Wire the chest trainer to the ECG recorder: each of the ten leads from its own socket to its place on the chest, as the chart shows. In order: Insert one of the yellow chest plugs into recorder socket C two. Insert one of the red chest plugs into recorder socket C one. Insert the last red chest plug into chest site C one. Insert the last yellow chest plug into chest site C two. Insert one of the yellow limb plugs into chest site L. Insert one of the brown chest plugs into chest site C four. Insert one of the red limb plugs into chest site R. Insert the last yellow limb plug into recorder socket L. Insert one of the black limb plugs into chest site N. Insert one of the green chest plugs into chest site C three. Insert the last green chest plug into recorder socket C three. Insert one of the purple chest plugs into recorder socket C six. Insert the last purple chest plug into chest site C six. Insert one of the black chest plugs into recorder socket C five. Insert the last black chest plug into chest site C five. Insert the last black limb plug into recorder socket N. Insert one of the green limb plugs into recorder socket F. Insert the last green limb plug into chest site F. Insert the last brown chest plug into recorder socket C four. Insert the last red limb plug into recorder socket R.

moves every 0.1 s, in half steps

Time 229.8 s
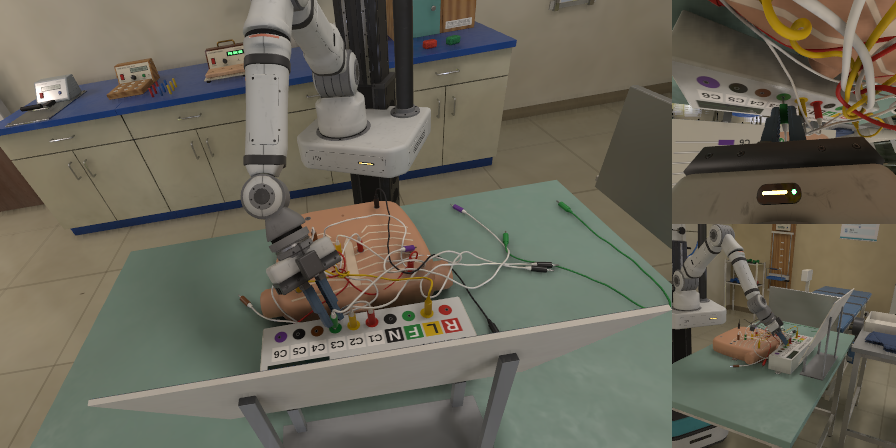C538 R484627345538577448581499559011e474514437

R496502500
R496504502
R498504502500500500500
R498506502
R498508502502498500500
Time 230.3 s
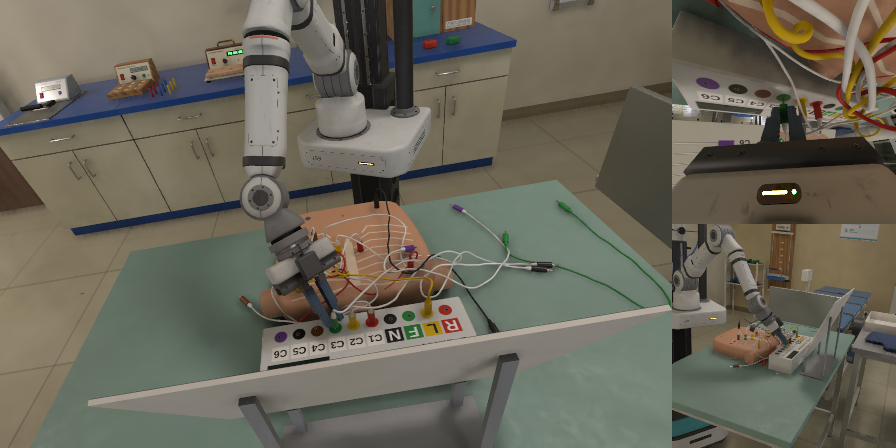C538 R484627345539576448581499559011e474514437

R500510502
R500512502502500498500
hold
R500512502
R502514502500498500500
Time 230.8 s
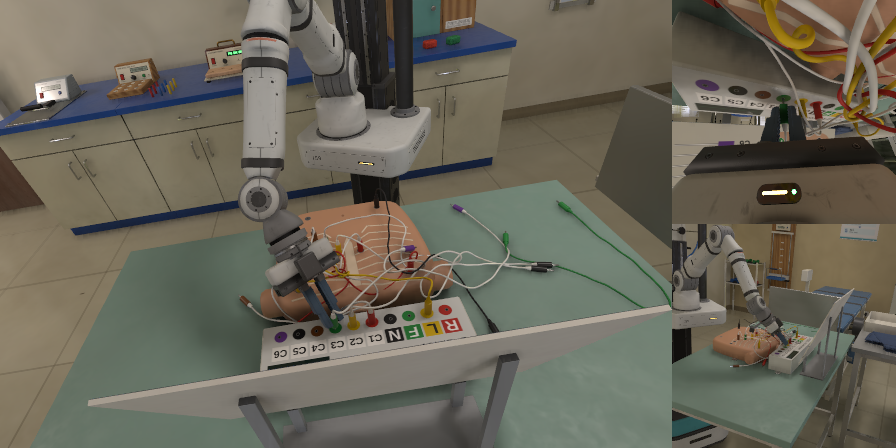C538 R484627345540575448581498559011e473515437

hold
R502516502
R502516502502500500500
hold
R502512502
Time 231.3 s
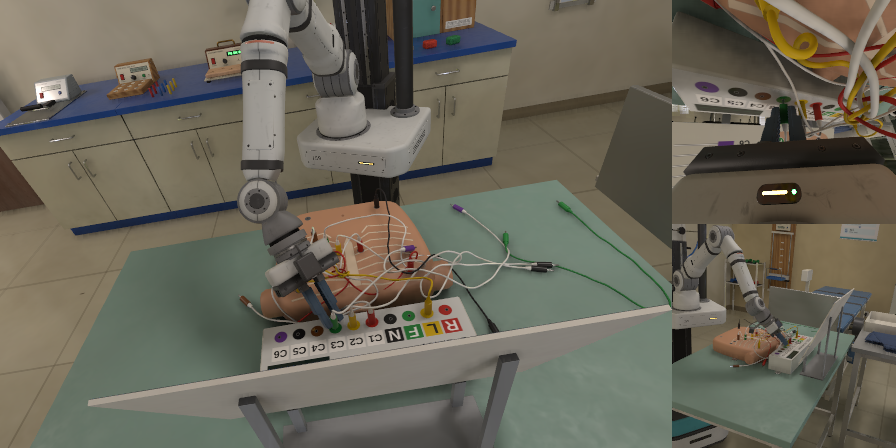C538 R484628345541574447580498560011e473515436

R502512500502500500500
R502514500
R500500498500500500500
hold
hold
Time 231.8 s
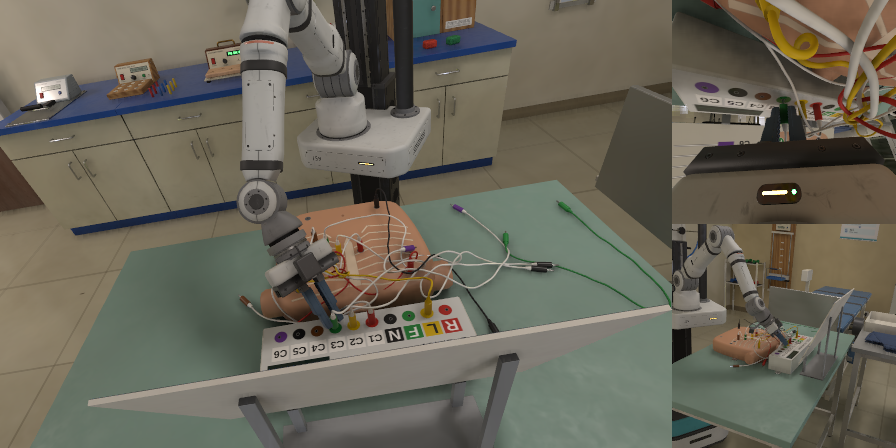C538 R484628345542574447580497560011e473515437

hold
hold
R500506498504500504500
R500512498506500506500
R502520498508500506500
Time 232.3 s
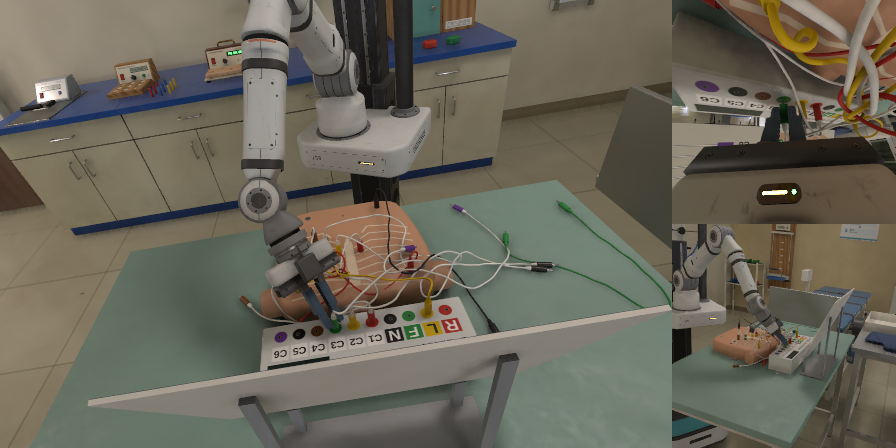C538 R484628345540576449580498560011e473515436

R502528496508500506500
R502532496510500508500
R502534496512500510500
R502534496514502510500
R502534496512502510500
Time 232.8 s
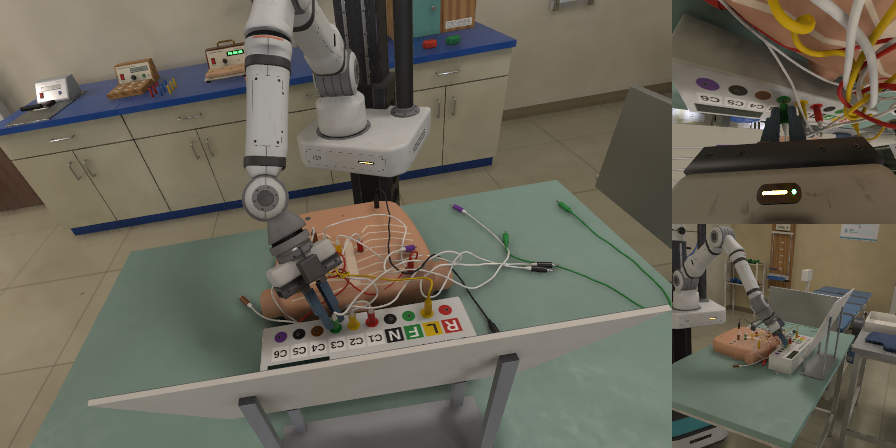C538 R484628345537580453580498559011e475516436

R502536496510500508500
hold
R502530496
R502522496
hold
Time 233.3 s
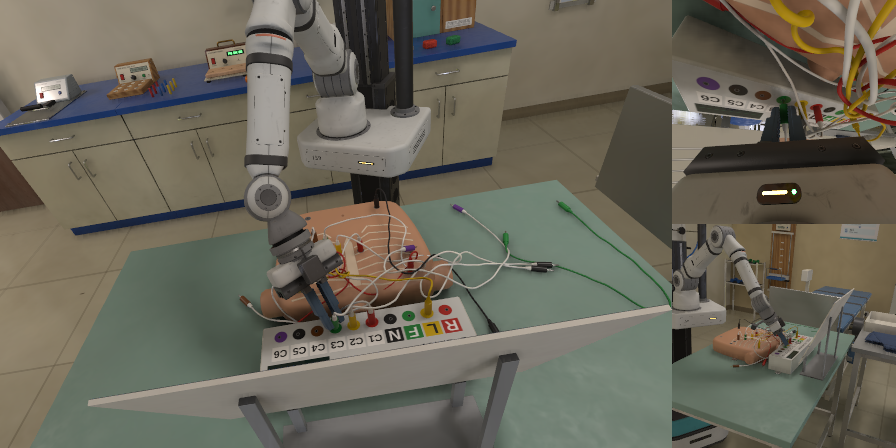C538 R484628345536581455580498560011e475516436

R502520496
hold
hold
R502516498500500500500
R500514500496500496500
R500514500494500496500
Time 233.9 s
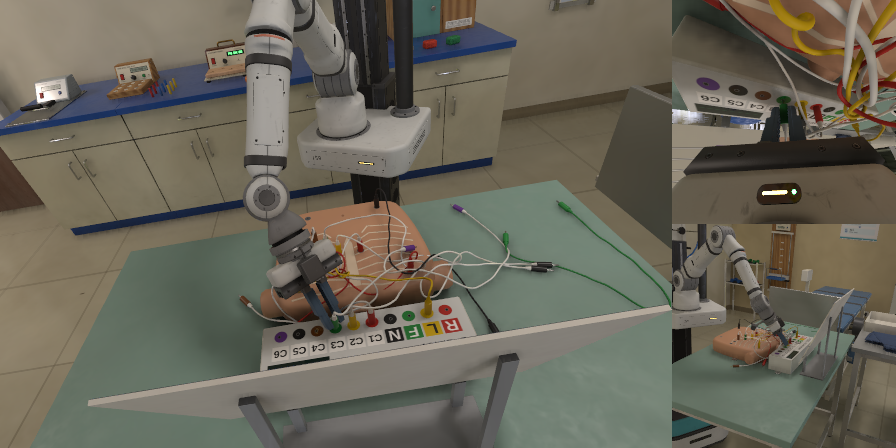C538 R484628345537580453580498560011e475515436

R500514500496500496500
R500516500496500498500
R498518500496500498500
R498520500496500498500
R498524500498500496500
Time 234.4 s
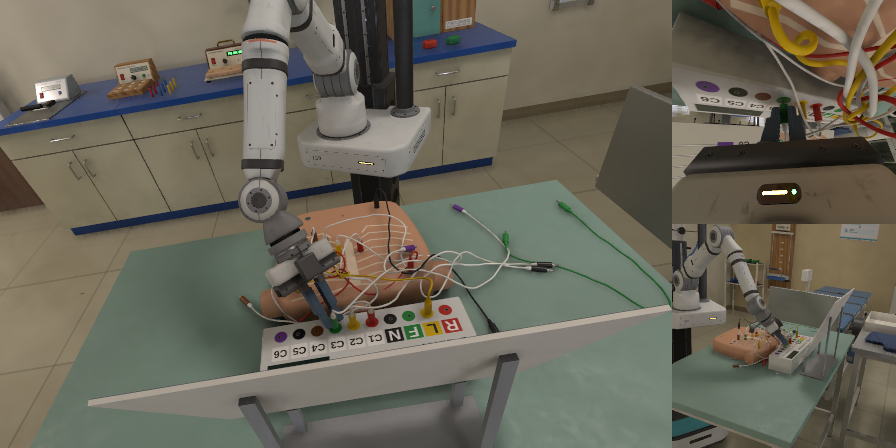C538 R484628345541575448580498560011e473515436

R500526498
R500530498
R500532498
hold
R500526498
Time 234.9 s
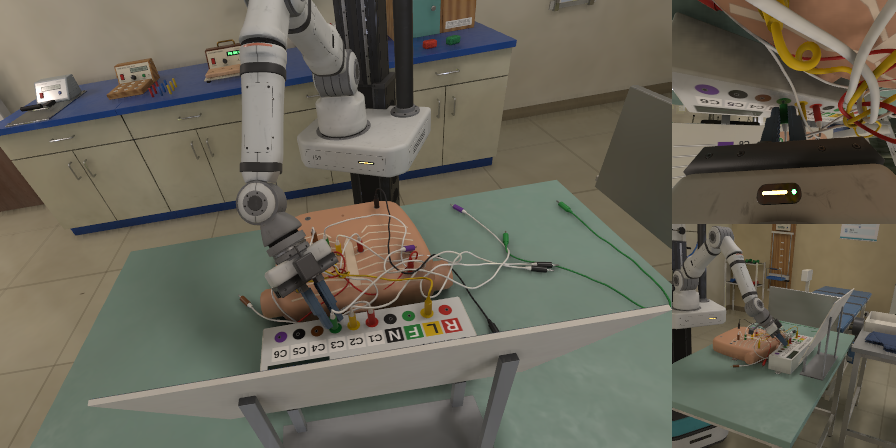C538 R484628345543573447580498560011e472516436

R500518498504502504500
R500516498
hold
hold
hold
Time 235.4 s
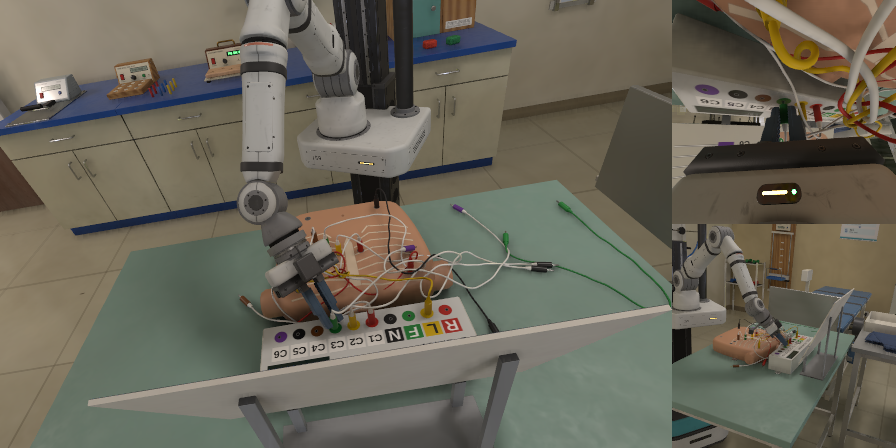C538 R484628345542573447580498560011e473516436

R500514500500500500500
R500514500496500498500
R500514500496500496500
R500514500496500498500
R500516500496500498500
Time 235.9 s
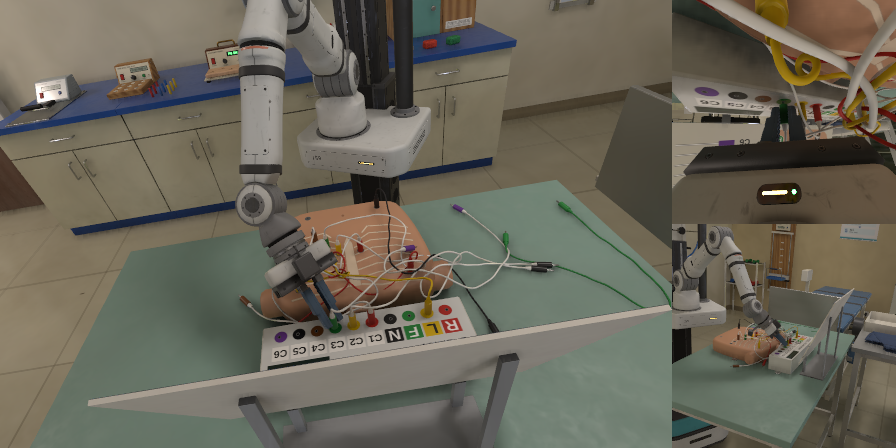C538 R484628345544570444580498560011e472516436

R500518500498500498500
R500520500500500498500
R500520498
R500518498
hold
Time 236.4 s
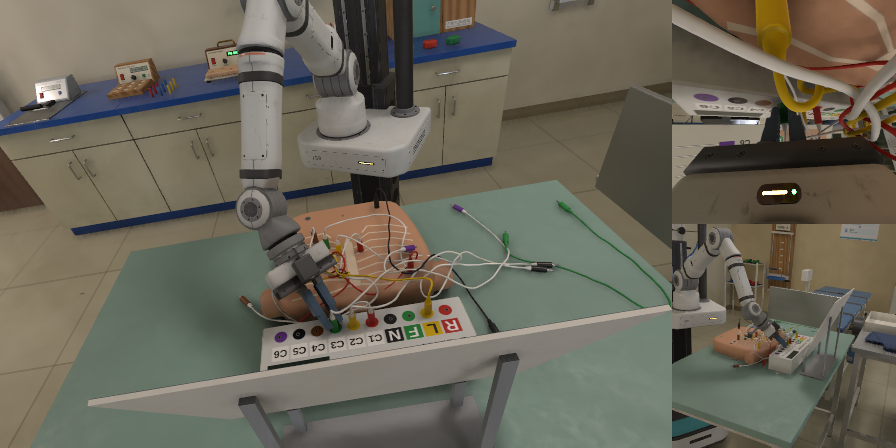C538 R484630345545568442580498560011e471517435

R500512498
R500506498
R500504498
hold
hold
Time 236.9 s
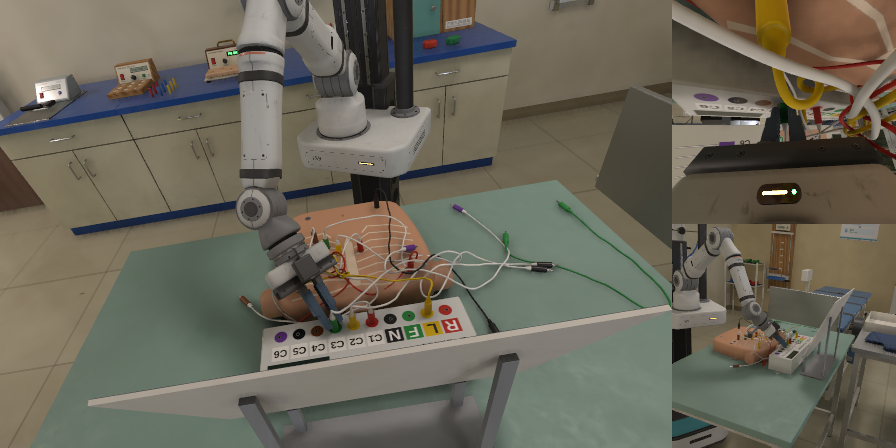C538 R484630345545568442580498560011e471517436

hold
hold
hold
hold
hold
R500500500
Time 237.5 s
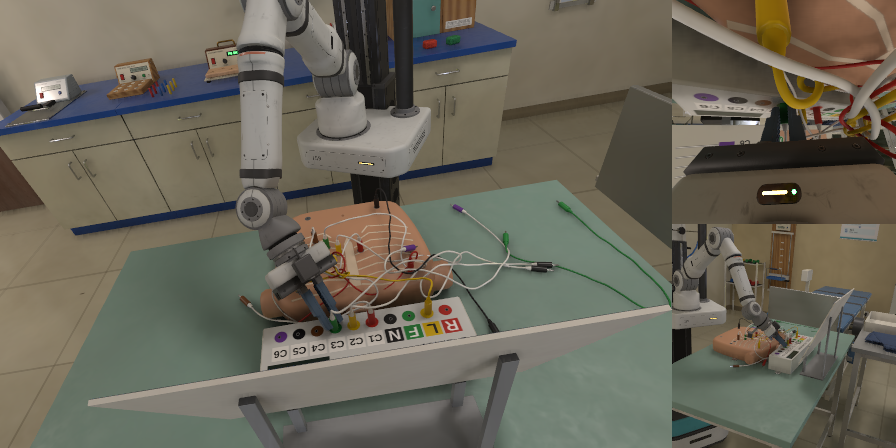C538 R484630345545568442580498560011e471517436

hold
hold
hold
R500500500500500500513
hold
hold
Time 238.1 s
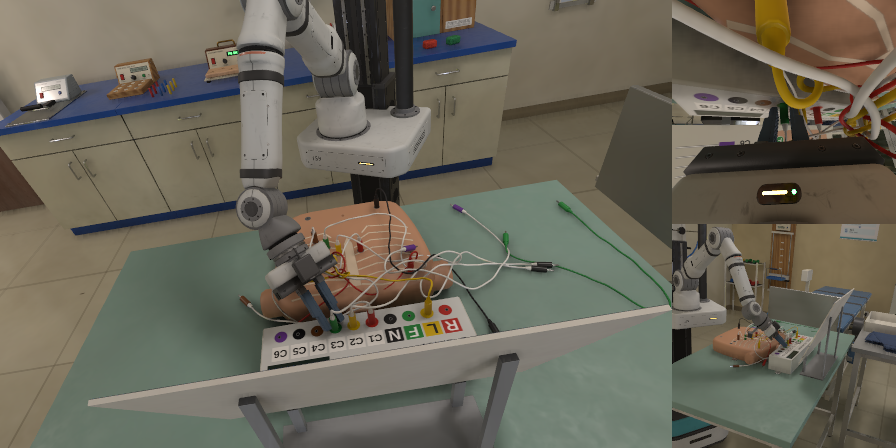C538 R484630345545568442580498560021e471517436

hold
hold
R492490510
R483476522
R467450541
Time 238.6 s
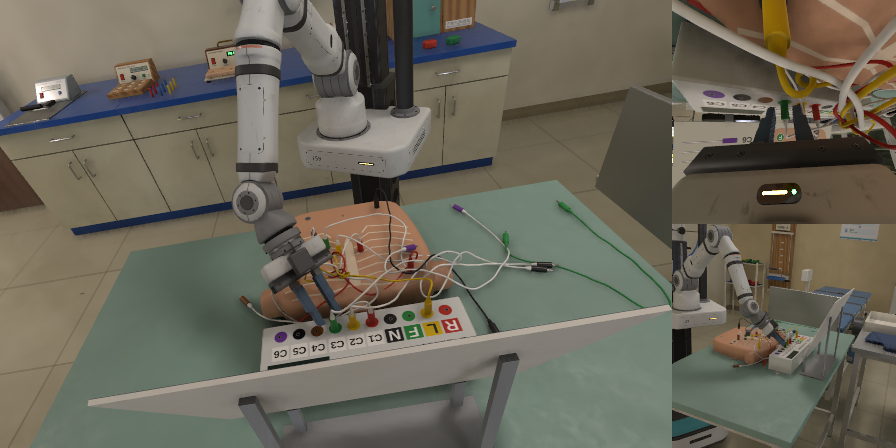C538 R481626348545568442580498560024e470515438

R457432557
R458424565504502496500
R470430563512506490500
R491446550521512479500
R511462538529516473500
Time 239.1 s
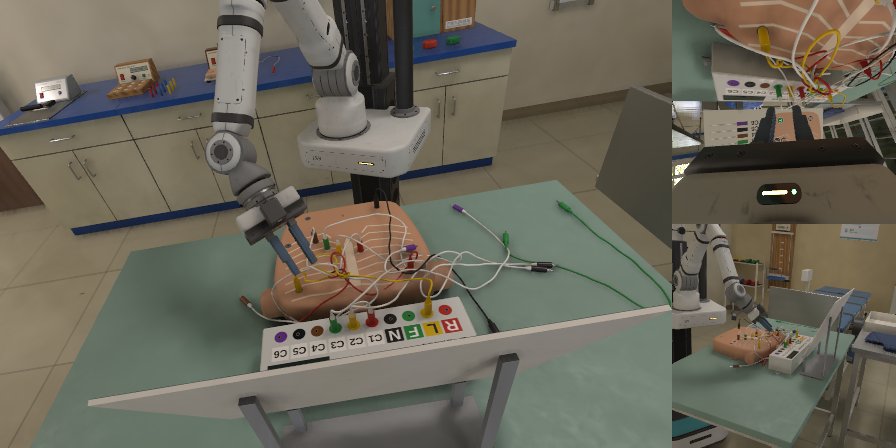C538 R475610363548569446583485554024e468501452

R527476527537520469500
R535484521541522471500
R539490521543522473500
R541492521543520477500
R541494521545522479500
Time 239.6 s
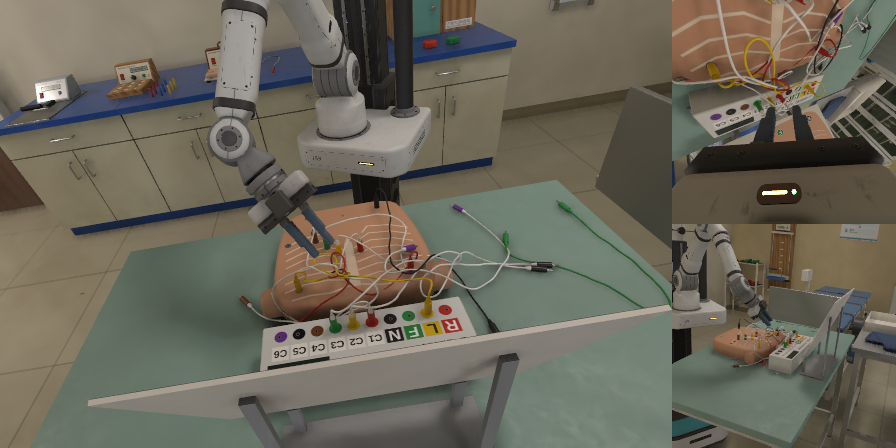C538 R483607369556574463583450526024e471499454

R541496521548522483500
R543498523548522487500
R543498521548524491500
R543498523550524495500
R541496523550524499500
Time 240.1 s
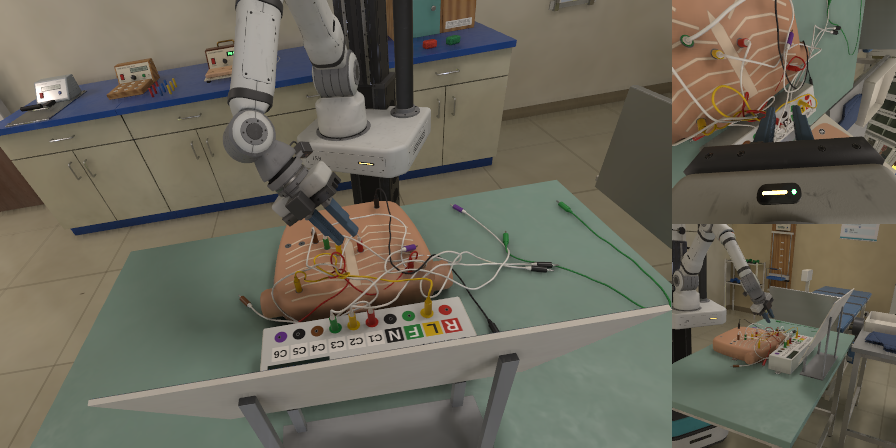C538 R494606374557581485579441485024e476499453

R541494521548526503500
R541492521546528507500
R538486519544528511500
R536484519542530515500
R535480519538530519500
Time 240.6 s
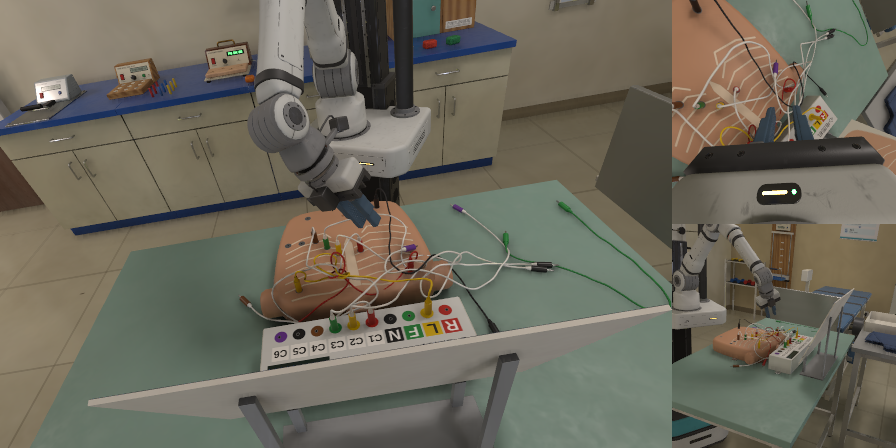C538 R504603380548588505575462445024e483498452

R535476519537532523500
R532474517533534527500
R530480517529534529500
R528494515523530525500
R524510513517524522500
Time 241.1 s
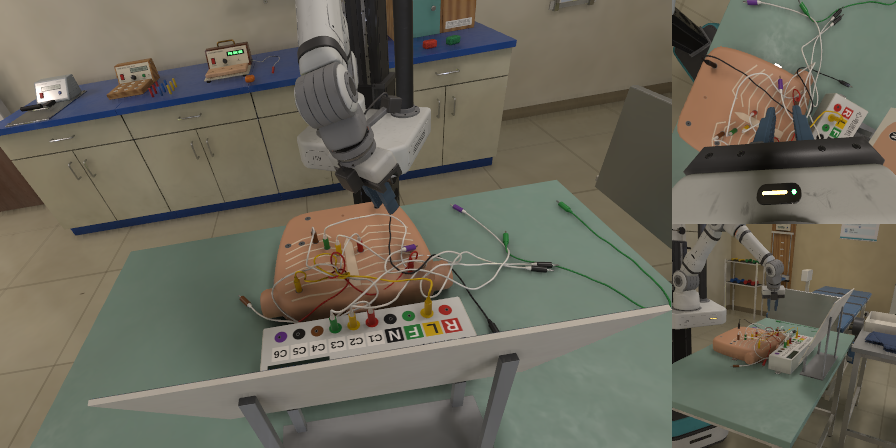C538 R511599384531594516562493422024e491497454

R520540511510516514500
R516568512
R514578512
R512566510500500500500
R510540508
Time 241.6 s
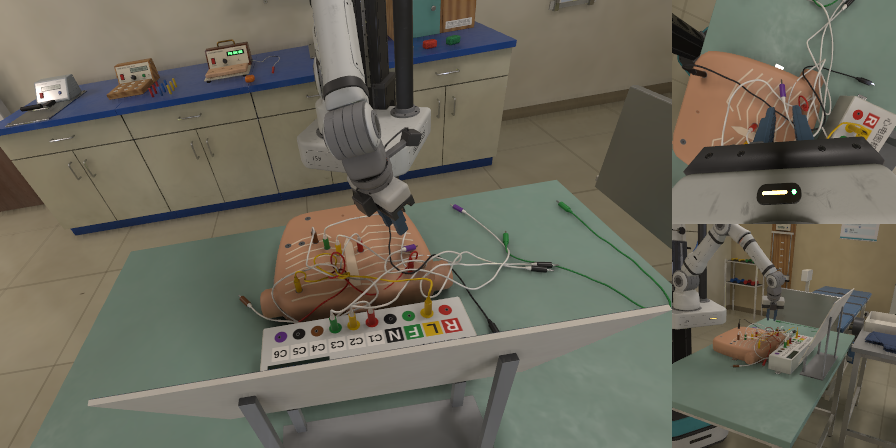C538 R516615387527595519557501418024e494501448

R504516502
hold
R500500500
hold
hold
hold
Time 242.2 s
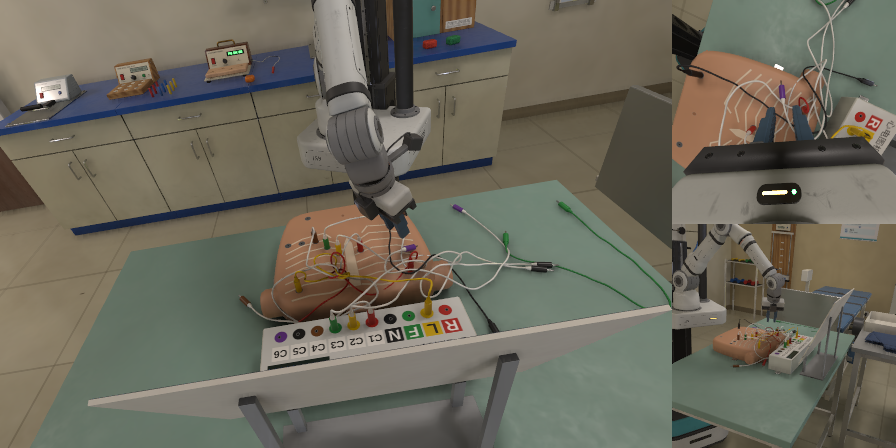C538 R516616387527595519557500418024e495502448

R516518514504498496493
R533540527506494490500
R537556531508492488500
R529556523508494488500
R514544514
